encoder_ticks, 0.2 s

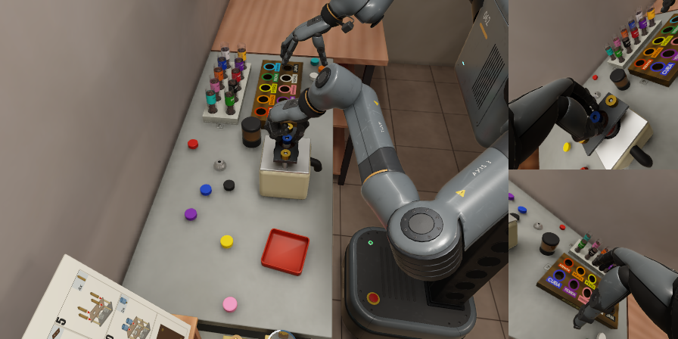R joints 45 100 -68 141 38 -50 78, 489 -260 997, 0 0 -100, 100 0 0, 96, tips 17 -13 122, 29 106 123, 6 107 125, -18 107 121. L joints 51 56 -67 128 33 -74 70, 510 47 981, -1 1 -100, -96 27 1, 24, tips 16 -24 123, 25 -66 125, 6 -65 125, -14 -43 57. Torso joints 703. Base. Camera 472 717 1642, 12 -64 -76, -99 -16 -2
2563,3184,1276,3647,2485,1476,2937,96,17,-13,122,29,106,123,6,107,125,-18,107,121,2634,2680,1286,3509,2429,1203,2846,24,16,-24,123,25,-66,125,6,-65,125,-14,-43,57,703,0,0,2048

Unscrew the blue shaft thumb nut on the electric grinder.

2563,3181,1275,3644,2484,1476,2936,96,17,-13,122,29,106,124,6,107,125,-18,107,121,2658,2757,1298,3494,2627,1419,2491,25,16,-26,123,25,-67,125,6,-67,125,-14,-42,61,703,0,0,2048
